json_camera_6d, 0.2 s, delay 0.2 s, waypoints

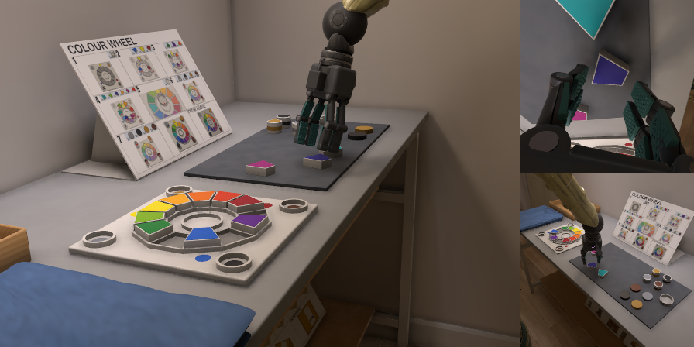R 113 -66 1135, -22 97 11, 58 22 -79, 58. Camera 343, -3 -95 -30
{"arm": {"position": [0.113, -0.066, 1.135], "rotation": [0.786, 0.108, 0.609, 0.577, 0.224, -0.785], "gripper": 0.058}}

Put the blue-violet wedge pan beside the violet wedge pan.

{"arm": {"position": [0.113, -0.060, 1.137], "rotation": [0.786, 0.108, 0.609, 0.578, 0.224, -0.785], "gripper": 0.058}}
